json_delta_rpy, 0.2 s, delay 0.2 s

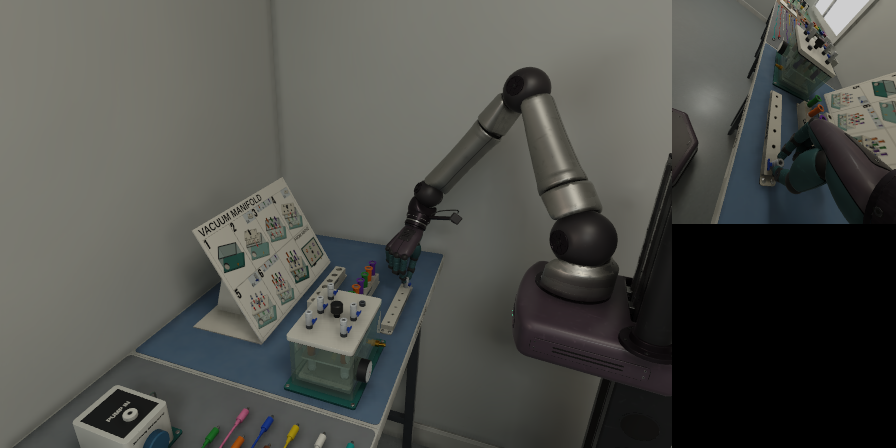R 444 -83 47, 0 0 -100, 23 97 0, 2, tips 15 32 124, 16 56 125, 6 43 73, -10 40 64, -21 39 58. Base. Camera 112 912 643, 44 -81 -39, -88 -48 -1

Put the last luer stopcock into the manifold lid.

{"arm": {"position": {"x": 1.5, "y": 25.6, "z": 24.2}, "grip": 0.00, "index": {"index_x": -0.9, "index_y": 0.0, "index_z": 0.6}, "middle": {"middle_x": 0.0, "middle_y": 0.1, "middle_z": -0.9}, "ring": {"ring_x": 0.0, "ring_y": -0.1, "ring_z": -1.5}, "little": {"little_x": 0.3, "little_y": 0.0, "little_z": -1.2}}}
